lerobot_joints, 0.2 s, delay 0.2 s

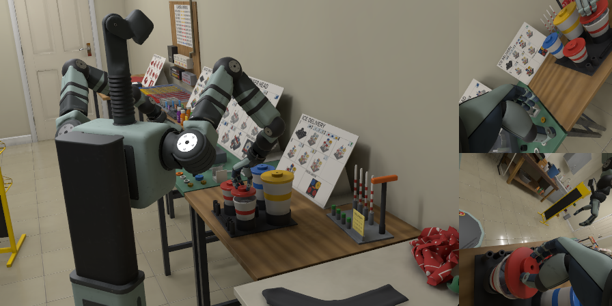R joints 133 -3 -39 123 -69 -17 -87, 380 -213 159, 0 -1 -100, 17 99 -1, 30, tips 13 18 104, 17 61 105, 3 62 106, -11 56 102. L joints 139 31 28 105 12 -16 -62, 534 141 228, 2 1 -100, -64 77 -1, 54, tips 13 -6 104, 18 -72 106, 3 -73 105, -10 -73 102. Torso joints 751. Base. Camera -1095 -905 813, 85 42 -31, 43 -90 -5
{"right_j1.pos": 132.7, "right_j2.pos": -3.2, "right_j3.pos": -39.2, "right_j4.pos": 122.9, "right_j5.pos": -69.1, "right_j6.pos": -17.0, "right_j7.pos": -87.0, "right_grip.pos": 38, "right_thumb_x.pos": 13.0, "right_thumb_y.pos": 18.4, "right_thumb_z.pos": 104.4, "right_index_x.pos": 17.3, "right_index_y.pos": 60.5, "right_index_z.pos": 104.8, "right_middle_x.pos": 2.5, "right_middle_y.pos": 62.3, "right_middle_z.pos": 106.0, "right_ring_x.pos": -10.7, "right_ring_y.pos": 55.7, "right_ring_z.pos": 101.8, "left_j1.pos": 138.6, "left_j2.pos": 30.9, "left_j3.pos": 28.2, "left_j4.pos": 105.0, "left_j5.pos": 11.7, "left_j6.pos": -16.1, "left_j7.pos": -62.0, "left_grip.pos": 67, "left_thumb_x.pos": 13.0, "left_thumb_y.pos": -6.0, "left_thumb_z.pos": 104.3, "left_index_x.pos": 17.6, "left_index_y.pos": -72.3, "left_index_z.pos": 105.6, "left_middle_x.pos": 3.1, "left_middle_y.pos": -72.7, "left_middle_z.pos": 105.4, "left_ring_x.pos": -10.5, "left_ring_y.pos": -72.8, "left_ring_z.pos": 102.3, "t1.pos": 751.0, "forward.pos": 0.0, "left.pos": 0.0, "turn_left.pos": 0.0}

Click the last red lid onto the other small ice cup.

{"right_j1.pos": 130.1, "right_j2.pos": -1.0, "right_j3.pos": -39.1, "right_j4.pos": 123.7, "right_j5.pos": -69.1, "right_j6.pos": -13.6, "right_j7.pos": -92.1, "right_grip.pos": 19, "right_thumb_x.pos": 13.1, "right_thumb_y.pos": 39.7, "right_thumb_z.pos": 98.3, "right_index_x.pos": 16.8, "right_index_y.pos": 52.3, "right_index_z.pos": 102.8, "right_middle_x.pos": 3.7, "right_middle_y.pos": 49.0, "right_middle_z.pos": 101.8, "right_ring_x.pos": -9.9, "right_ring_y.pos": 54.5, "right_ring_z.pos": 102.0, "left_j1.pos": 138.6, "left_j2.pos": 30.9, "left_j3.pos": 28.2, "left_j4.pos": 105.0, "left_j5.pos": 11.7, "left_j6.pos": -16.1, "left_j7.pos": -62.0, "left_grip.pos": 67, "left_thumb_x.pos": 13.1, "left_thumb_y.pos": -5.9, "left_thumb_z.pos": 104.3, "left_index_x.pos": 17.7, "left_index_y.pos": -72.6, "left_index_z.pos": 105.6, "left_middle_x.pos": 3.1, "left_middle_y.pos": -72.9, "left_middle_z.pos": 105.3, "left_ring_x.pos": -10.4, "left_ring_y.pos": -72.2, "left_ring_z.pos": 102.3, "t1.pos": 751.0, "forward.pos": 0.0, "left.pos": 0.0, "turn_left.pos": 0.0}
